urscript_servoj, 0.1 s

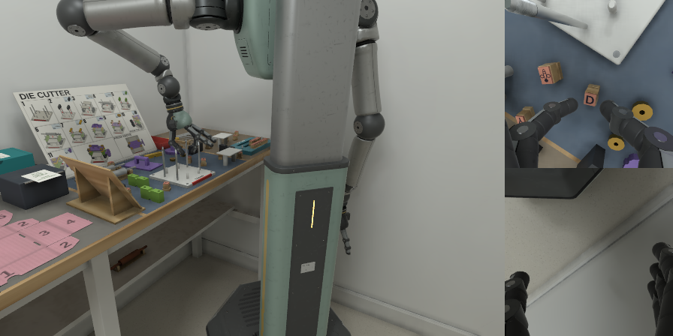R joints -17 10 -2 46 -6 -28 2, 151 -333 434, 1 -5 -100, 99 11 0, 126, tips 0 -75 145, 23 74 147, 0 74 147, -23 74 147. L joints 79 77 -115 132 -57 -13 25, 274 284 870, -10 -21 -97, 37 90 -23, 23, tips 0 21 145, 23 -99 132, 0 -20 147, -23 -102 129. Torso joints 815. Base. Camera -863 419 1207, 89 -31 -34, -32 -95 2
servoj([-0.2912, 0.1704, -0.0389, 0.7996, -0.1131, -0.4932, 0.0352]) # right
rq_move(0) # right
set_thumb([0.000, -0.075, 0.145]) # right
set_index([0.023, 0.074, 0.147]) # right
set_middle([0.000, 0.074, 0.147]) # right
set_ring([-0.023, 0.074, 0.147]) # right
servoj([1.3731, 1.3409, -2.0111, 2.2990, -0.9974, -0.2255, 0.4344]) # left
rq_move(208) # left
set_thumb([0.000, 0.021, 0.145]) # left
set_index([0.023, -0.099, 0.132]) # left
set_middle([0.000, -0.020, 0.147]) # left
set_ring([-0.023, -0.102, 0.129]) # left
set_torso([0.815])
set_base([0.000, 0.000, 0.0000])

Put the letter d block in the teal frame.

servoj([1.3727, 1.3373, -2.0108, 2.2984, -0.9968, -0.2264, 0.4376]) # left
set_index([0.023, -0.103, 0.128]) # left
set_middle([0.000, -0.019, 0.147]) # left
set_base([0.000, 0.000, -0.0001])
